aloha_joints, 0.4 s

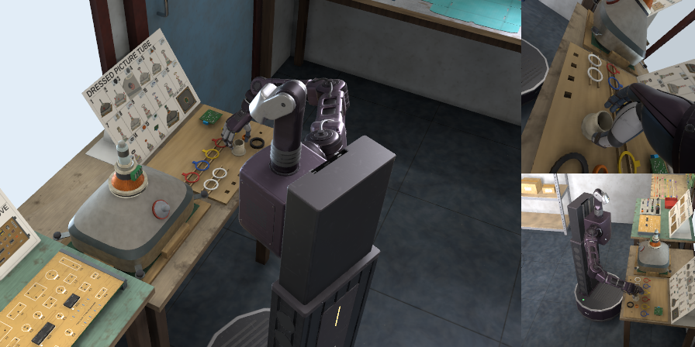R joints 74 58 -93 73 125 -60 -80, 501 -274 753, 0 -1 -100, 18 98 -1, 47, tips 13 10 104, 18 69 105, 3 69 105, -10 69 102, -23 71 92. Torso joints 561. Base. Camera -601 732 2067, 50 -51 -70, -69 -73 3
[1.283, 1.009, -1.620, 1.270, 2.176, -1.044, -1.402, 0.58, 0.013, 0.010, 0.104, 0.018, 0.069, 0.105, 0.003, 0.069, 0.105, -0.010, 0.069, 0.102, -0.023, 0.071, 0.092, 0.561, 0.000, 0.000, 0.000]

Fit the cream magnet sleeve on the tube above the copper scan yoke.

[1.257, 0.983, -1.656, 1.227, 2.211, -1.004, -1.458, 0.58, 0.013, 0.010, 0.104, 0.018, 0.069, 0.105, 0.003, 0.069, 0.105, -0.010, 0.070, 0.102, -0.023, 0.071, 0.092, 0.561, 0.000, 0.000, -0.001]
